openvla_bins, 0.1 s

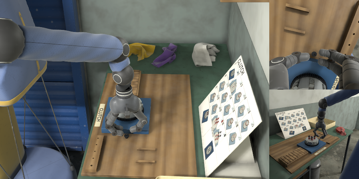R -31 165 1478, 3 83 55, -100 7 -5, 24, tips 0 -24 158, 15 22 160, -15 23 160. Base. Camera 1805, -3 -83 -56

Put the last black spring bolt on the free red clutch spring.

128 131 130 128 128 128 40 128 128 128 128 128 128 128 128 128 128 128 128
